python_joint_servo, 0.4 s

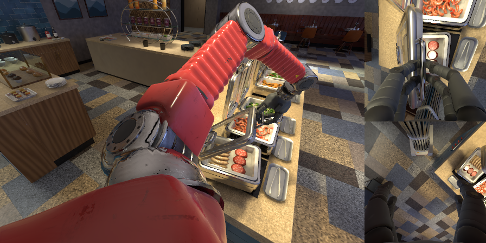R joints 128 4 -91 79 128 -98 -12, 393 73 710, 0 0 -100, 0 100 0, 126, tips 18 -74 147, 18 74 147, -18 74 147, -18 -74 147. L joints -59 134 21 69 -68 68 -30, 514 594 397, -13 29 -95, 79 -55 -28, 0, tips 19 2 144, 18 -6 146, -18 -5 146, -18 5 146. Torso joints 696. Camera 30 86 835, 17 78 -60, 98 -21 0
right.servo_j([2.241, 0.069, -1.596, 1.386, 2.226, -1.708, -0.215])
right.gripper.move(0.126)
right.move_thumb(0.018, -0.074, 0.147)
right.move_index(0.018, 0.074, 0.147)
right.move_middle(-0.018, 0.074, 0.147)
right.move_ring(-0.018, -0.074, 0.147)
left.servo_j([-1.036, 2.333, 0.365, 1.204, -1.179, 1.188, -0.521])
left.gripper.move(0.000)
left.move_thumb(0.019, 0.002, 0.144)
left.move_index(0.018, -0.006, 0.146)
left.move_middle(-0.018, -0.005, 0.146)
left.move_ring(-0.018, 0.005, 0.146)
torso.move(0.696)

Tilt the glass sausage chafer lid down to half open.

right.servo_j([2.241, 0.068, -1.596, 1.384, 2.226, -1.708, -0.215])
left.servo_j([-1.031, 2.332, 0.364, 1.205, -1.181, 1.190, -0.523])
left.gripper.move(0.040)
left.move_thumb(0.019, 0.027, 0.147)
left.move_index(0.018, -0.030, 0.146)
left.move_middle(-0.018, -0.025, 0.147)
left.move_ring(-0.018, 0.025, 0.147)
